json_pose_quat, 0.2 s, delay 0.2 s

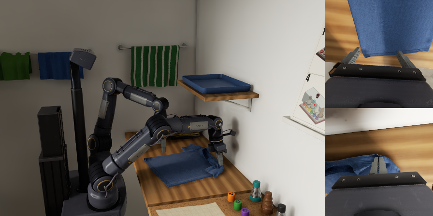R 656 -143 40, 21 -1 -98, -1 -100 0, 2. L 376 -7 106, 1 0 -100, 0 -100 0, 110. Base. Camera 62 -1448 729, 21 94 -27, 98 -22 -1
{"right": {"position": [0.656, -0.143, 0.040], "rotation": [0.002, 0.995, -0.003, 0.104], "gripper": 0.002}, "left": {"position": [0.376, -0.007, 0.106], "rotation": [0.001, 1.000, 0.001, 0.004], "gripper": 0.110}, "base": [0.000, 0.000, 0.000]}

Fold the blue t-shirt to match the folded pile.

{"right": {"rotation": [0.003, 0.995, -0.003, 0.104]}, "left": {"position": [0.372, -0.010, 0.107], "rotation": [-0.001, 1.000, 0.001, 0.000]}}
